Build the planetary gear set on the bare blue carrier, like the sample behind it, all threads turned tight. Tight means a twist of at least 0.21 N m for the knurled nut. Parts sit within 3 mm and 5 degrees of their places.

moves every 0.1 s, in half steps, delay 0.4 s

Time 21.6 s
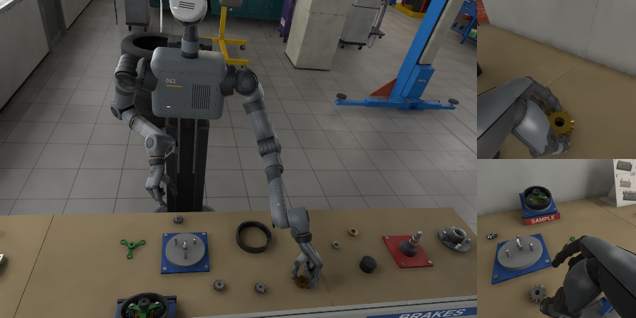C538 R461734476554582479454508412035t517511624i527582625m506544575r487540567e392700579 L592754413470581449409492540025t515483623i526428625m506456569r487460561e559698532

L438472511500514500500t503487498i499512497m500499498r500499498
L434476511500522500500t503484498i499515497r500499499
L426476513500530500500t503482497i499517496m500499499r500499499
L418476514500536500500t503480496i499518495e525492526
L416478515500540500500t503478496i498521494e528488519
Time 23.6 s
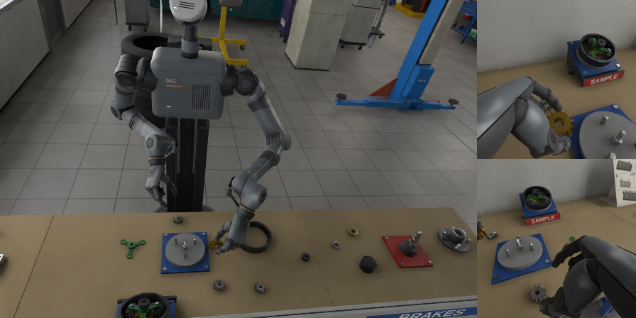C538 R461734476554582479454508412035t517511624i527582625m506544575r487540567e392700579 L512734427444583500489492599025t515483623i526428625m506455563r486457556e569693538

L443498511500506500500
L454502510
L467504508e487506495
L480504503e495502497
L493502501
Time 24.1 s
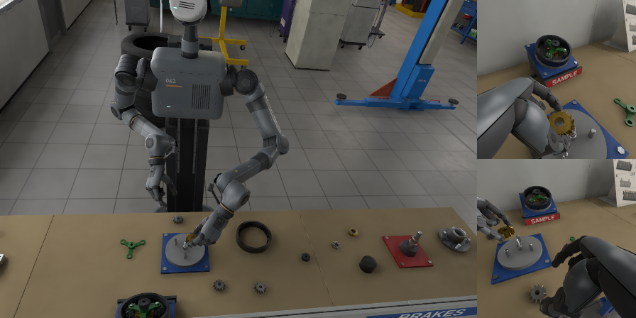C538 R461734476554582479454508412035t517511624i527582625m506544575r487540567e392700579 L491733431446583513512493599025t516483623i526428625m506455563r486457556e565692529

hold
hold
hold
hold
L502500501
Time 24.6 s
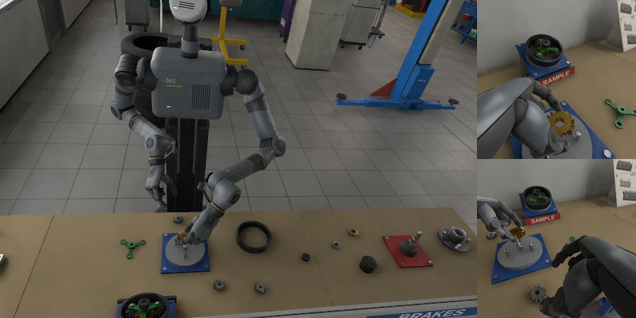C538 R461734476554582479454508412035t517511624i527582625m506544575r487540567e392700579 L485734432446583513513492599025t516483623i526428625m506455563r486457556e562694528

L504504500
L504506500
L504506500
L504506502
L504506502
L504508500
L503510499
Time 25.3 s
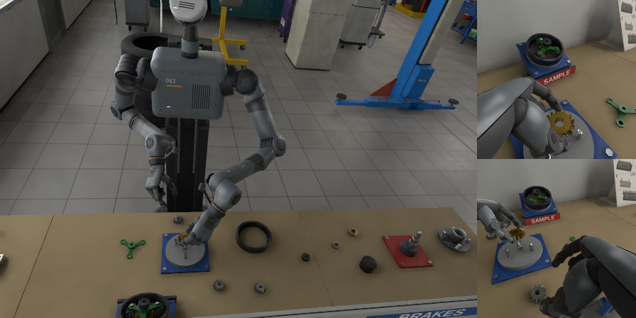C538 R461734476554582479454508412035t517511624i527582625m506544575r487540567e392700579 L486735432446583513512492599025t516483623i526428625m506455563r486457556e562694528

L500510500
L499510502
L499510502
L500510500
L501508498
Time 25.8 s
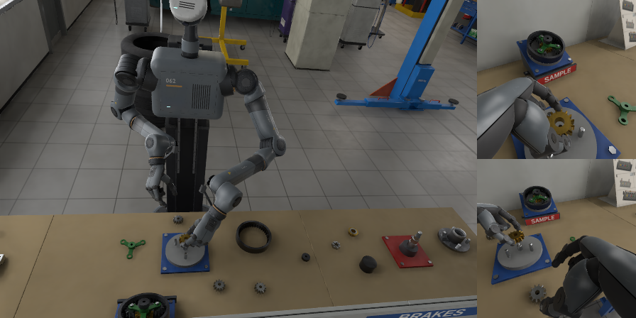C538 R461734476554582479454508412035t517511624i527582625m506544575r487540567e392700579 L487738432446583513513492599025t516483623i526428625m506455563r486457556e562694528

L500510500
L500510500
L500510500
L500508500
L500510500
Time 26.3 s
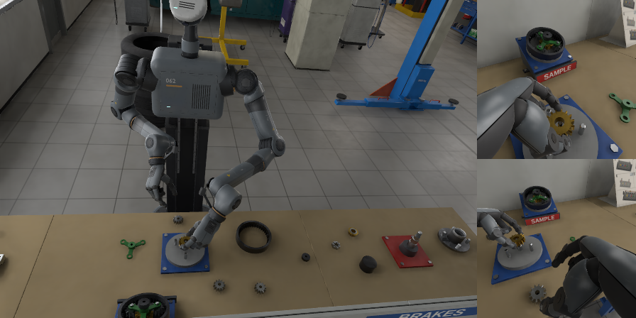C538 R461734476554582479454508412035t517511624i527582625m506544575r487540567e392700579 L487741432446583513512492599025t516483623i526428625m506455563r486457556e561695529

L500510500
L499510502
L499510502
L500512500
L500510500
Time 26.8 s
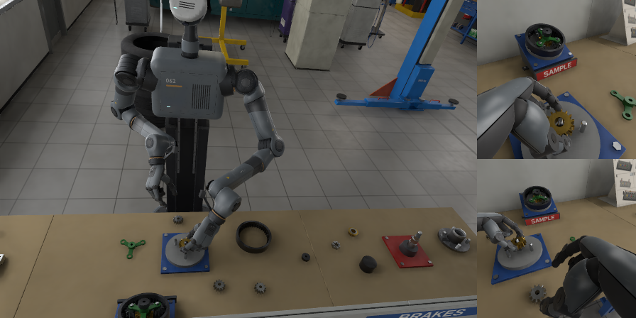C538 R461734476554582479454508412035t517511624i527582625m506544575r487540567e392700579 L487744432446583513513492599025t516483623i526428625m506455563r486457556e560695529

L500510500
L502510501
L503512499
L503512499
hold
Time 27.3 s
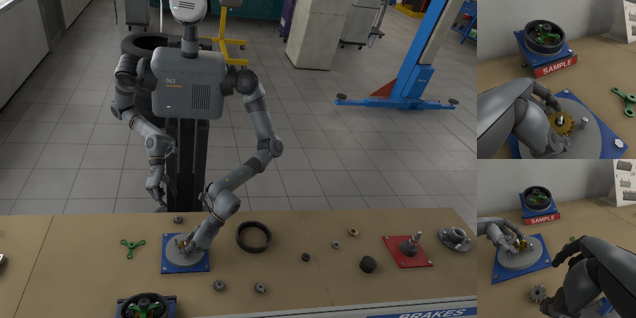C538 R461734476554582479454508412035t517511624i527582625m506544575r487540567e392700579 L486747433446583513513492599025t516483623i526428625m506455563r486457556e560696529

L503500499
hold
hold
Lt506479496
hold
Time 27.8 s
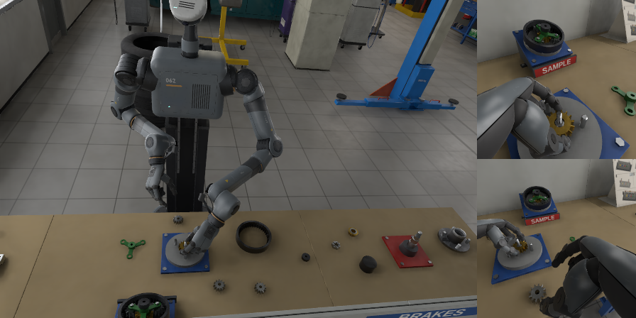C538 R461734476554581479454508412035t517511624i527582625m506544575r487540567e392700579 L486748433446583513513494599025t515483623i526428625m506455563r486457556e559696529

hold
L503502499t503489499i499510498
L503504499t499500500i500500501
L503500499t499501500i500499500
L503496499t500501500i500499500
L503488499t501502500i500499499
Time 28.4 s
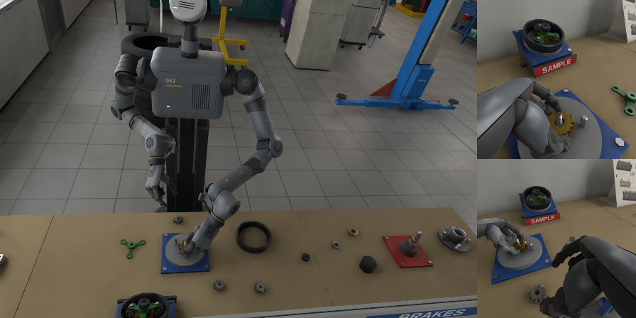C538 R461734476554581479454508412035t517511624i527582625m506544575r487540567e392700579 L486748433446583513513493599026t516483623i526428625m506455563r486457556e559696529

L505478498t501502500i500498500
L511466497t501505500i501492500m500501504r500501504
L520456497t501503500i501493500m500502507r500501505
L532456494500494500500m500502507r500500506
L542466493500488500500i500499500m500500507r500501506
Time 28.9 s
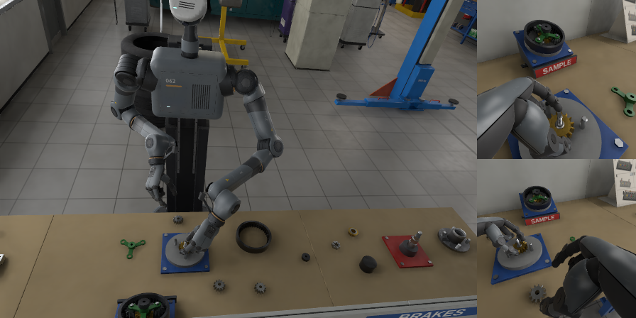C538 R461734476554582479454508412035t517511624i527582625m506544575r487540567e392700579 L487746433446583513513492599029t516486624i526426625m506455563r486457556e560696529

L552474491500478500500t500499500
L556480491502468501500m500499503r500501504
L560484493502464501500m500500502r500501502
L561486491500464500500
L560490488500462500500
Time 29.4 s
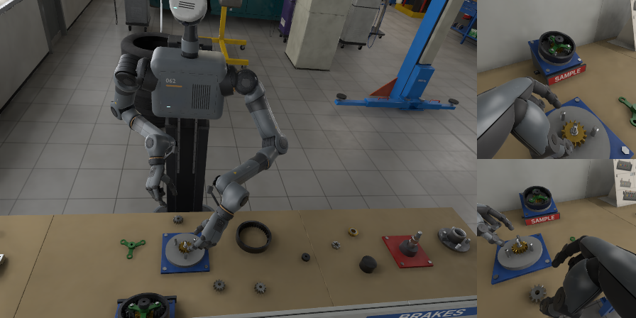C538 R461734476554582479454508412035t517511624i527582625m506544575r487540567e392700579 L495736431445583509506493600035t517489624i527419625m506457572r487459564e565694530

L560494488500462500500
L561496491500462500500
L561496491500462500500
L559500490500462500500
L560502488500462500500
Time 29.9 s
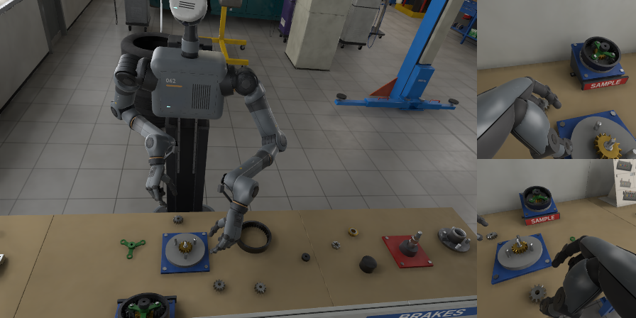C538 R461734476554582479454508412035t517511624i527582625m506544575r487540567e392700579 L511732427445583491472492596034t517488624i527419625m506456575r487460567e565696539

L560504488501462498500e486510506
L560504488501462498500
L560506488500462500500
L558508487500464500500
L558512487500464500500
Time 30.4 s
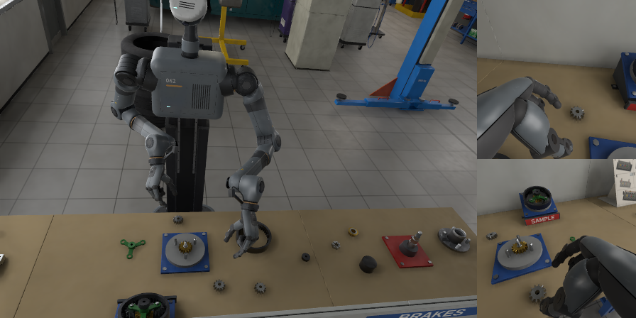C538 R461734476554582479454508412035t517511624i527582625m506544575r487540567e392700579 L528732424451583472440492580034t517488624i527419625m506456575r487460567e560701545

L557514487500462500500
L557518487501462498500
L552520486501464498500
L546524486500466500500e482500477
L536528487498470499500e485500477
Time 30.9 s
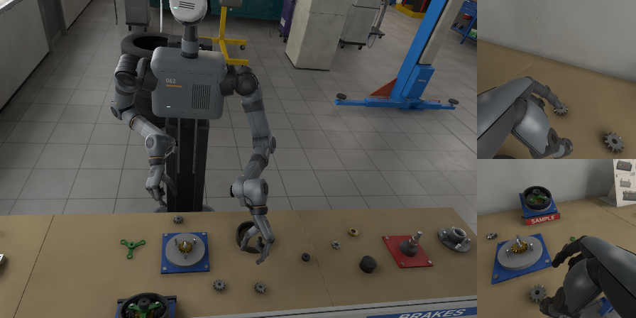C538 R461734476554582479454508412035t517511624i527582625m506544575r487540567e392700579 L545734420464583457416491554034t517488624i527419625m506456575r487460567e555703544

L523526490499482497500
L512524495501492498500
L504514497
hold
hold
